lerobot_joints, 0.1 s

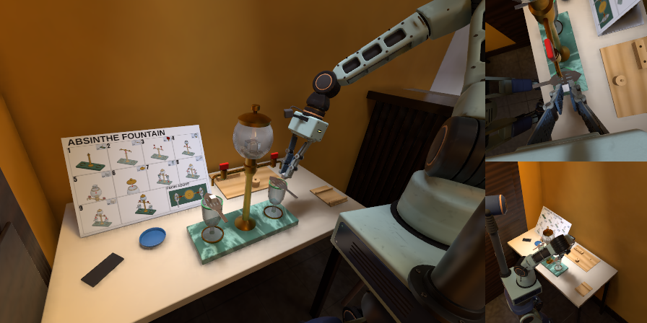R joints 51 42 67 126 -28 40 -71, 383 123 192, -9 34 -94, 97 23 0, 15. Torso joints 392. Base. Camera -164 459 535, 84 -28 -46, -29 -96 6
{"j1.pos": 50.9, "j2.pos": 41.8, "j3.pos": 67.2, "j4.pos": 126.4, "j5.pos": -28.0, "j6.pos": 39.6, "j7.pos": -70.8, "grip.pos": 11, "t1.pos": 392.4, "forward.pos": 0.0, "left.pos": 0.0, "turn_left.pos": 0.0}

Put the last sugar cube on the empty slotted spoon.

{"j1.pos": 47.5, "j2.pos": 41.1, "j3.pos": 66.3, "j4.pos": 127.3, "j5.pos": -27.8, "j6.pos": 37.3, "j7.pos": -67.8, "grip.pos": 7, "t1.pos": 392.4, "forward.pos": 0.0, "left.pos": 0.0, "turn_left.pos": 0.0}
